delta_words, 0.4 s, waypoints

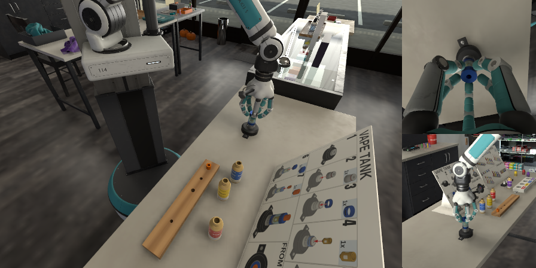R 218 459 613, 0 100 0, 27 0 96, 35, tips 0 -25 146, 24 -8 147, 15 21 147, -15 21 147, -24 -8 147. Camera 1434, 1 69 73, 100 -1 0

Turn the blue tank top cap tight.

R right 0 cw 10 close 23t500507499i490503498m494492497r505492497l510503497
